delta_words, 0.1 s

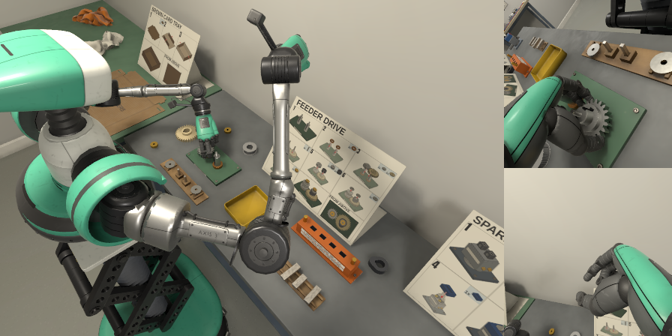R 54 422 742, -37 62 70, 78 -20 59, 10, tips 15 29 124, 15 64 125, 6 44 74, -10 41 66, -21 39 59. L -181 898 895, 3 100 -1, -23 1 97, 54, tips 15 -11 125, 25 -79 125, 5 -80 125, -10 -43 56, -22 -42 51. Base. Camera 938, 0 75 67, 100 0 0

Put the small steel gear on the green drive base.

R right 0 close 1t500500500i501500500m500500500r500500500l500500499 L down 3 tipaway 0 close 15t501466493i495521496m502517495r500501500l500500500 B500500500
